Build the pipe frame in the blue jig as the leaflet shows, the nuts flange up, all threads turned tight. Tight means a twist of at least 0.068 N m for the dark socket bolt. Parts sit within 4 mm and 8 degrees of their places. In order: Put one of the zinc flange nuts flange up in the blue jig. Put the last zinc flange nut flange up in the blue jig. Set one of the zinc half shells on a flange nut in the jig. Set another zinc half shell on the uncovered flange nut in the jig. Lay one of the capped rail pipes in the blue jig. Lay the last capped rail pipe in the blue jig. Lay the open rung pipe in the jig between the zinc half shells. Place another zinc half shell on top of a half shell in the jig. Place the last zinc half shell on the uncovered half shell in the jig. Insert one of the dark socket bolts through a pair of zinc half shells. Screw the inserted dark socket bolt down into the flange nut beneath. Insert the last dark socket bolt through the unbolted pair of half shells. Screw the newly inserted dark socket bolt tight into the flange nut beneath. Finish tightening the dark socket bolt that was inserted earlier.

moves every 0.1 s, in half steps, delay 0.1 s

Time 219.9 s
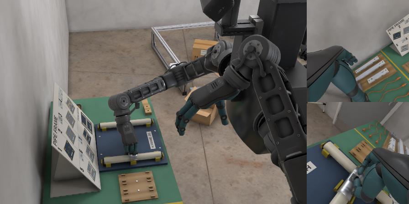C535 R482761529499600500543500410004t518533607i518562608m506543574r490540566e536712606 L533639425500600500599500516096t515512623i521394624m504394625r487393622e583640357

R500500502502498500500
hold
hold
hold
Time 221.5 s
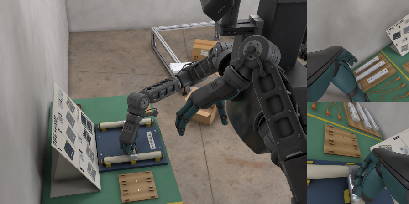C535 R481762530501600501442501419000t517536605i519555607m507544570r490541562e558718612 L533639425500600500599500516096t515512623i521394624m504394625r487393622e583640357

R502502502500618502500
R502502502500618502500t502505498i501494497m500500498r500500498
R502502502500618502500
R502502502500618500500t502506498i501493497m500501498
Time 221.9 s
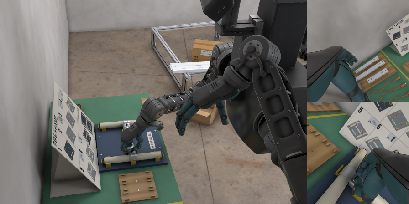C535 R482763531501600499400501497000t518536605i519555608m507544568r490541560e572732594 L533639425500600500599500516096t515512623i521394624m504394625r487393622e583640357

R504502499502618500500t501507497r500501499
R504502499502618500500t501508497i501492496m500500498r500501499e491534372
R504502499502616500500e468520388
R504502499502616500500t501509496i501491495m500500498r500500498
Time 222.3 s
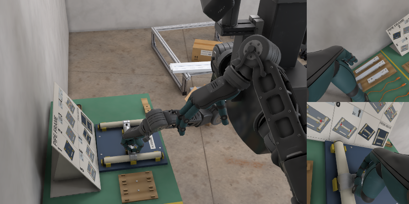C535 R482763531500600498422501563000t517536606i519555608m507544566r490542559e572740569 L533639425500600500599500516096t515512623i521394624m504394625r487393622e583640357

R504504497502612500500e464504378
R503502495502578500500t502511495i502490494m500501498r500501498
R502502498
hold
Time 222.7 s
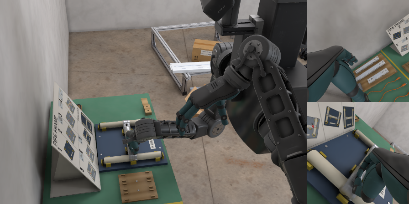C535 R483763531499600499466501594000t517536606i519555608m507545564r490543557e567740552 L533639425500600500599500516096t515512623i521394624m504394625r487393622e583640357

R502504500500500498500
hold
R500502498t501506498i501494497
R500500498t500501500i500499500
R500498500502480498500t500498500i500502500
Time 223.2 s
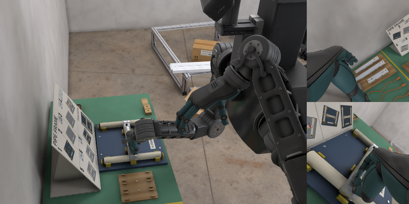C535 R483763531500600499466501594000t517536606i519555608m507545563r490543556e567740552 L533639425500600500599500516096t515512623i521394624m504394625r487393622e583640357

R498498500502438498500t500495501i499504500
R498500500500400498500e526498611
R500502502500384498500t500499500i499505500m500499504r500498504
R498500500500382500500m500500506r500499505
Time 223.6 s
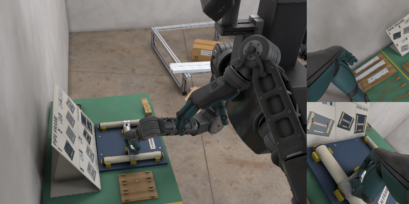C535 R483763531501600499427501569005t517532607i518559609m507545563r490543556e571740570 L533639425500600500599500516096t515512623i521394624m504394625r487393622e583640357

R497500496500382500500i500502499m500500506r500499505e505462639
R497498496500382500500m500500506r500499505
R498498498500384498500m500500502r500499504
R498498498498384498500m500500502r500499503
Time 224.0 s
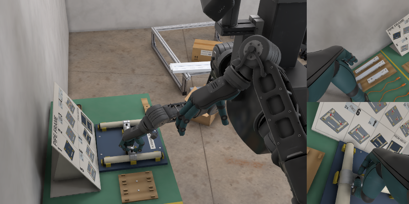C535 R482762531501600501401501484005t517533606i518561608m507544572r490541564e570731597 L533639425500600500599500516096t515512623i521394624m504394625r487393622e583640357

R497500496498384498500m500500502
R498500498498384500500
R498500498498386498500r500500501
R498498498500388498500m500499501e425450524
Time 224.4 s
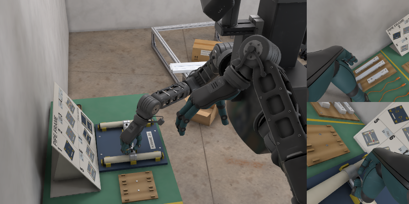C535 R482762530500600502435501424005t517533606i518561608m507544573r490540565e556715614 L533639425500600500599500516096t515512623i521394624m504394625r487393622e583640357

R498498498500390498500
R499498496498388498500
R501498496498386498500
R501498496500398498500
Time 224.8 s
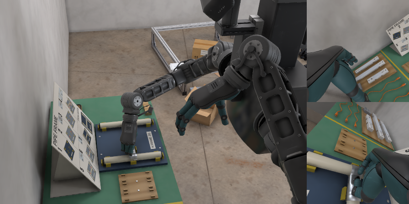C535 R482762529500600501507501400004t517533606i518561607m507543574r490540566e541711611 L533639425500600500599500516096t515512623i521394624m504394625r487393622e583640357

R502498498500436500500
R500500500
hold
hold
